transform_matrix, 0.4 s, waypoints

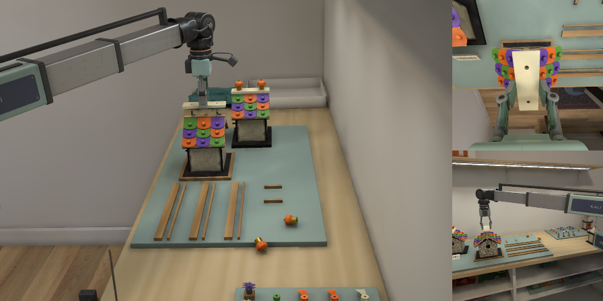R 717 -520 228, 0 0 -100, -100 -1 0, 41. Base. Camera -976 -720 730, 93 8 -36, 6 -100 -5
matrix: 0.007 -1.000 -0.002 0.717 -1.000 -0.007 0.001 -0.520 -0.001 0.002 -1.000 0.228; gripper: 0.041
base: 0.000 0.000 0.000

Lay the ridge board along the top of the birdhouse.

matrix: 0.002 -1.000 0.000 0.719 -1.000 -0.002 0.002 -0.518 -0.002 0.000 -1.000 0.219; gripper: 0.030
